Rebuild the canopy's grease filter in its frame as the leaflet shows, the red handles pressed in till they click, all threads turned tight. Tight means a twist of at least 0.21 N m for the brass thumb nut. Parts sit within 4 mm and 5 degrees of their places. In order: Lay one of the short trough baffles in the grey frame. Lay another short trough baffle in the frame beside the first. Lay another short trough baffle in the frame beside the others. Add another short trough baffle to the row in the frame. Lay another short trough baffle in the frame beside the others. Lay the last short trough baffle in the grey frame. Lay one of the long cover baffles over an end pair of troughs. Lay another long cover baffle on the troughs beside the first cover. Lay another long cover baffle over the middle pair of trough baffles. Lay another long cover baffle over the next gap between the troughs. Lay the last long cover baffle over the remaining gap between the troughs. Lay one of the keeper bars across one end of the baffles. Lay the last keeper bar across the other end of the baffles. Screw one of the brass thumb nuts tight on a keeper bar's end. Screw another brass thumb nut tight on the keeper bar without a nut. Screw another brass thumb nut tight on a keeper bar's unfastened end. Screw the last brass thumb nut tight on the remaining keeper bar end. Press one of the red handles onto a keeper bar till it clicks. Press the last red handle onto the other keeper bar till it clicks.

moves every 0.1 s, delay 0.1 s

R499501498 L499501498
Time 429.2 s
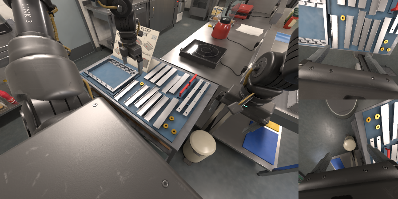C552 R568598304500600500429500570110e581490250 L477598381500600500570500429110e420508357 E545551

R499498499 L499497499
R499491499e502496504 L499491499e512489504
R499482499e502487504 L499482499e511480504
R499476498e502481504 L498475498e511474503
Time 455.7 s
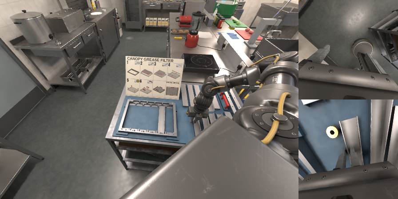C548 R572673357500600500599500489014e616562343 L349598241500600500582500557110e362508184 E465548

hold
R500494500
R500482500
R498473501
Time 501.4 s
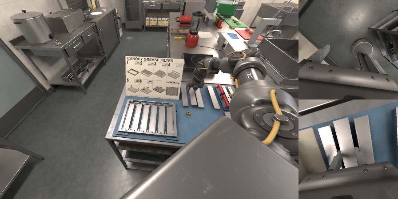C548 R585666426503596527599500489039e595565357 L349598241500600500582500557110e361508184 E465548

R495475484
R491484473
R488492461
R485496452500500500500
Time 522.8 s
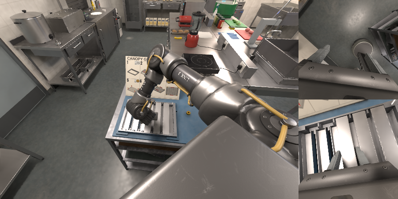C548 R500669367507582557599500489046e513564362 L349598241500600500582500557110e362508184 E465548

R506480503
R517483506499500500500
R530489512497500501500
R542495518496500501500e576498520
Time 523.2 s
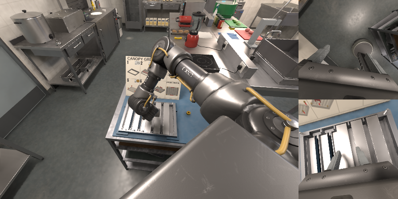C548 R504662369507582556599500489046e517558364 L349599241500600500582500557110e362508184 E465548

R550499521496500501500e600510517
R555501523496500500500e610517505
R556500523496500501500e612515491
R555499523496500501500e603508481
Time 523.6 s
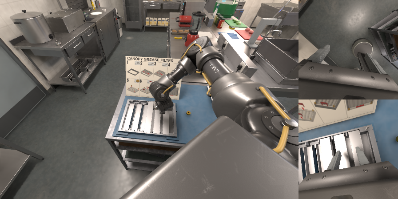C548 R521661376506585552599500489046e553560369 L349599241500600500582500557110e362508184 E465548

R554499523496500501500
R553499522496499501500
R553499523496499501500
R554500523496499501500
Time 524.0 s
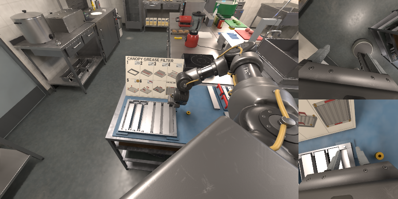C548 R547661387505589546599500489046e590561360 L349598241500600500582500557110e362508184 E465548

R555500523496500500500
R554500522496500500500
R553499523496500501500
R553500523496500501500
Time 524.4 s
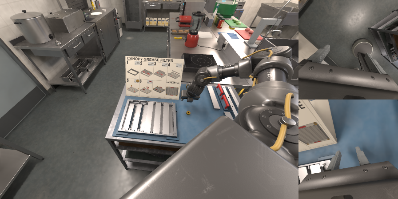C548 R566661395505591541599500489046e609560348 L349598241500600500582500557110e361508184 E465548

R554500523496500501500
R553500522496500500500
R554499523496500500500
R554499523496500500500
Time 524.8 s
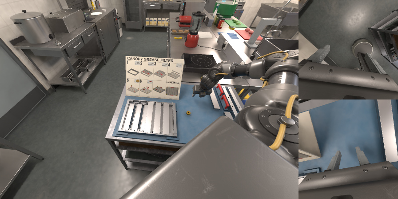C548 R591661406504594535599500489046e617559341 L349598241500600500582500557110e362508184 E465548

R553499523496500500500
R553499522496500500500
R550500521496500500500
R546502519496500500500
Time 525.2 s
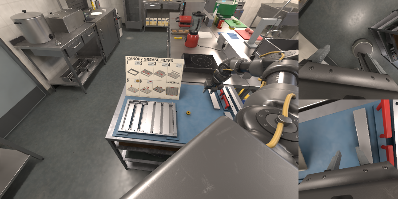C548 R613661415503596529599500489046e616560343 L349598241500600500582500557110e362508184 E465548

R535505516
R521509510
R511509504
hold
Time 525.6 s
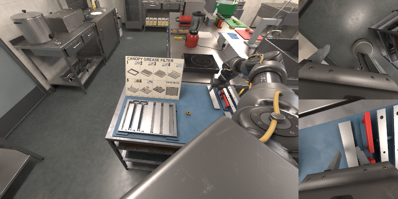C548 R625664420502597526599500490046e608565348 L349598241500600500582500557110e362508184 E465548

R501500500500500500500
hold
hold
R500509501500501500500
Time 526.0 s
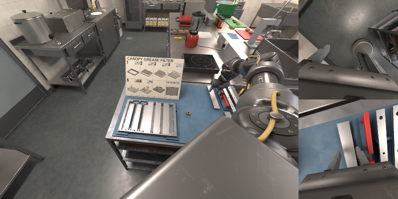C548 R626664421502597526599500490046e607566350 L349598241500600500582500557110e362508184 E465548

R501517502
R500521501
R500518501
R500511500
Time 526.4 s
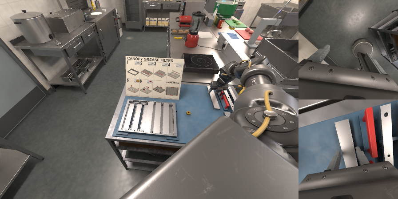C548 R626671421503597525599500489046e604571351 L349598241500600500582500557110e362508184 E465548

hold
hold
hold
hold
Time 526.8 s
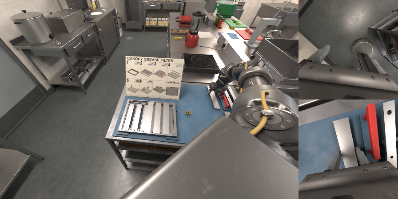C548 R626673421503597526599500489046e603573351 L349598241500600500582500557110e362508184 E465548

R500500500500500500460
R500500500500500500460
R500500500500500500460
R500500500500500500461
hold
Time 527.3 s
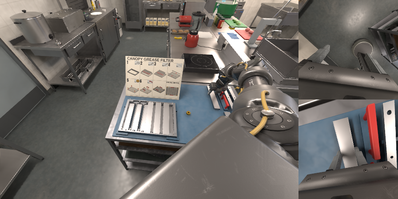C548 R626673421503597526599500489039e603573351 L349598241500600500582500557110e362508184 E465548

hold
R500493500
R500481500
R499472498
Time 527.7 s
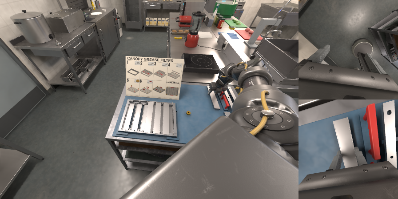C548 R626673421503597526599500489039e603573351 L349598241500600500582500557110e362508184 E465548

R495471496
R486476490
R474484483
R463491477500500500500
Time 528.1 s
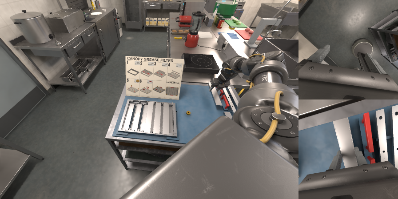C548 R624661420503596526599500489039e610563348 L349598241500600500582500557110e362508184 E465548

R456496473
R452498470
R451500469500500500500
R450500469
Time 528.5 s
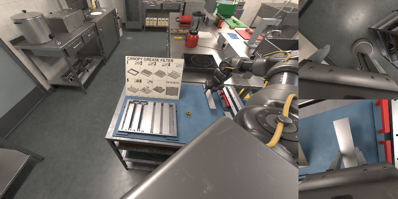C548 R607659409503596527599500489039e618559340 L349598241500600500582500557110e361508184 E465548

R451500469
R451500470e497498505
R451500471500500501500e491499510
R450500472e486499514
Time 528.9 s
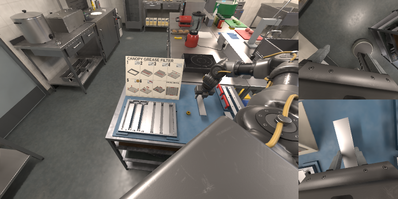C548 R587659397504596527599499489039e619559339 L349599241500600500582500557110e362508184 E465548

R449500473e480500519
R448500476500499500500
R447500479
R446500482500500500500
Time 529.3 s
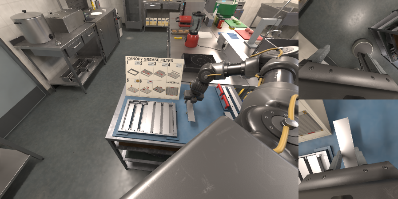C548 R566659386503596528599500489039e612558347 L349598241500600500582500557110e362508184 E465548

R445500484
R444500487500500500500
R443500490e442500529
R443499493
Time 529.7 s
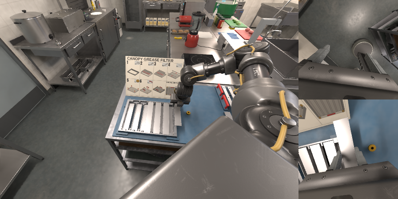C548 R544659379503596528599500489039e594560358 L349598241500600500582500557110e362508184 E465548

R443499496
R443500497501500500500
R443500497
R443499497
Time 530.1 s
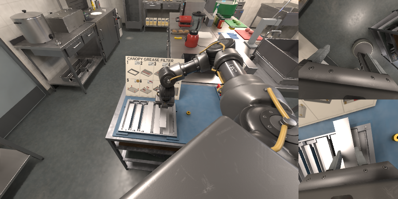C548 R520659377503596529599500489039e569561367 L349599241500600500582500557110e362508184 E465548

R443499497e441502503
R446500497e445501500
R453501498e452501497
R465505498
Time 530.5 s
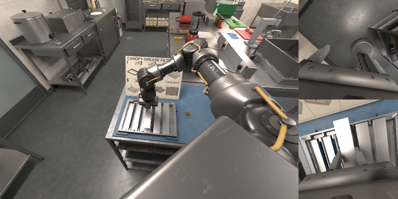C548 R497659376504596529599500489039e545562369 L349598241500600500582500557110e362508184 E465548

R479509499501499500500
R492509499
R498505500
hold
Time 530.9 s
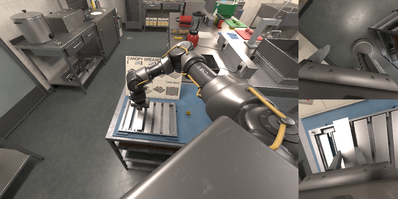C548 R487662376504595530599499489039e535564368 L349598241500600500582500557110e362508184 E465548

hold
hold
R500505500
R500510500
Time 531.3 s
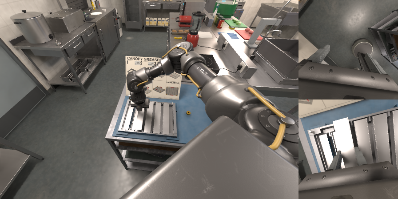C548 R487662376503595530599500490039e534564368 L349598241500600500582500557110e362508184 E465548

R501510499500501500500
R500506498499501501500
R499505498498500501500
R500506499497500501500
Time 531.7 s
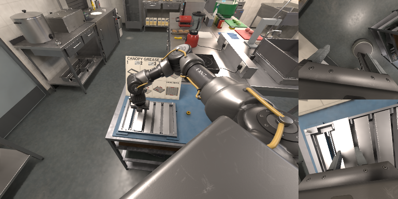C548 R487666376504595530599500489039e534567367 L349598241500600500582500557110e362508184 E465548

R500507500497500500500
R501508500
R500505500499500500500
hold
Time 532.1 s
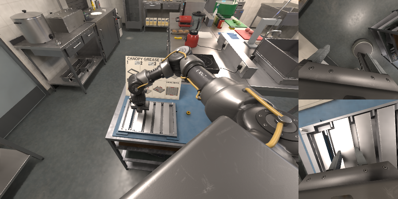C548 R487669375503597526599500489039e535569367 L349598241500600500582500557110e362508184 E465548

R500500500
hold
hold
R500500500500500500510
R500500500500500500507
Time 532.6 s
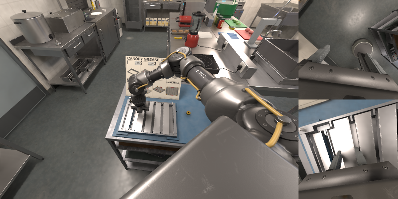C548 R487669376503597526599500489039e535569367 L349598241500600500582500557110e362508184 E465548

hold
hold
R501494500
R501484500
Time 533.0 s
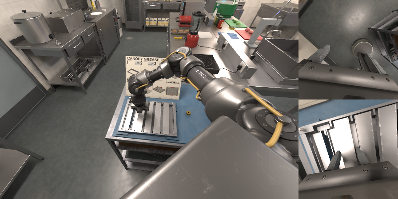C548 R487669375503597526599500489046e535569367 L349598241500600500582500557110e362508184 E465548

R506479500499500500500
R516481498
R530488495498499500500
R545494493498499500500
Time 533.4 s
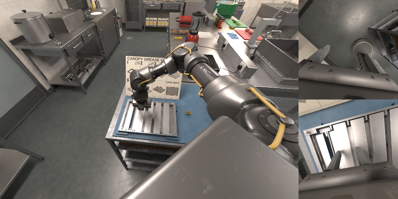C548 R491662375503597525599500489046e539565369 L349598241500600500582500557110e362508184 E465548

R555498493497499500500
R558499493497500500500e556494498
R559500492497500500500
R558500491497499500500
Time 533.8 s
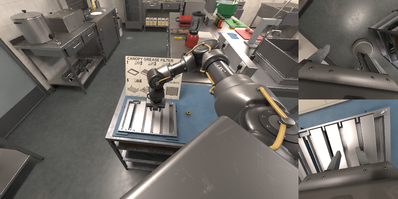C548 R513661372502598522599500490046e559563369 L349598241500600500582500557110e361508184 E465548

R559500491496499500500
R559500491496499500500
R560500491497500500500
R560501491497500500500
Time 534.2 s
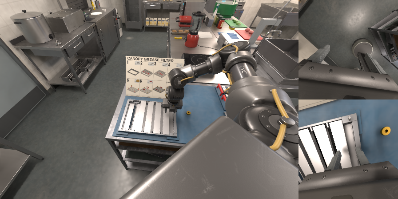C548 R537661368502599517600500491046e585561363 L349598241500600500582500557110e362508184 E465548

R559500492497499500500
R559500492497499500500
R559500492497499501500
R559500491497500501500
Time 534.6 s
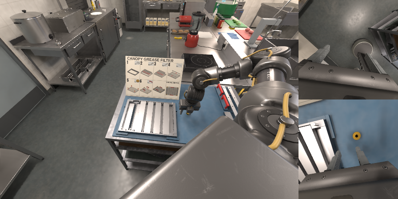C548 R561661365501599513600500492046e609560349 L349598241500600500582500557110e362508184 E465548

R559500491497500500500
R558500492497499500500
R558500492497499500500
R558499491497499500500e526497458
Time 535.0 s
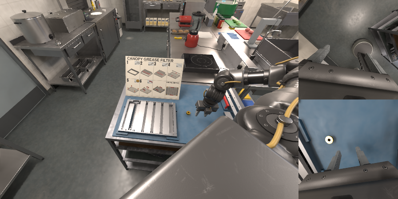C548 R582661362501600509600500493046e626558331 L349598241500600500582500557110e361508184 E465548

R558499491497500500500e522499460
R559500491497500500500e518500464
R558500492497499500500
R558500492497499500500
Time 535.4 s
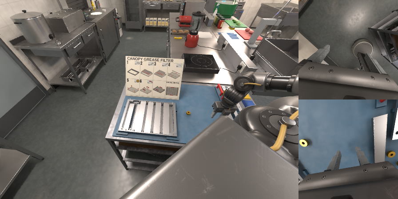C548 R609661358500600504600500494046e636557314 L349598241500600500582500557110e362508184 E465548

R555501493497500500500
R548502493498500500500
R537506494498499499500
R522510497
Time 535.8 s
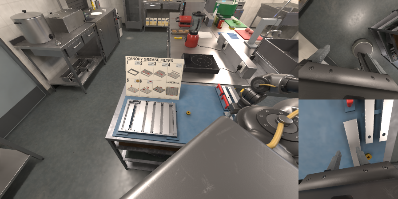C548 R631662355500600501600500495046e639555307 L349598241500600500582500557110e362508184 E465548

R510510499
R503505500
hold
R499500500
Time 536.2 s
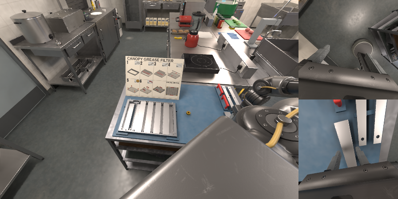C548 R635665354500600500600500495046e639555308 L349598241500600500582500557110e362508184 E465548

Re500503498
hold
hold
R500508501500501501500
